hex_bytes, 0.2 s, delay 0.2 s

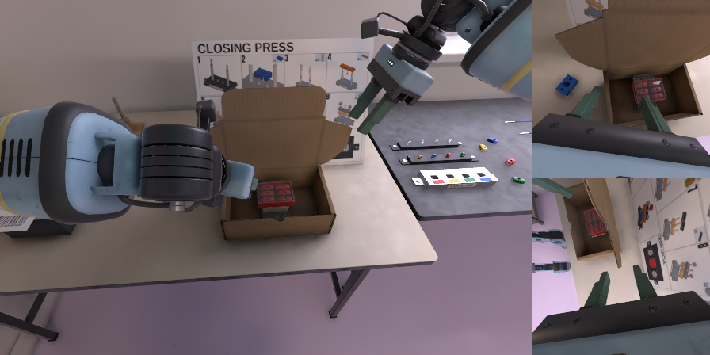R 184 275 412, -39 92 -3, -7 1 100, 42. L -63 338 311, 13 78 62, 97 4 -25, 70. Base. Camera 463, 0 73 68, 100 0 0

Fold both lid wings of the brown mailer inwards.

8008008008008008009F18046E77876FF7C097B7C2800800800
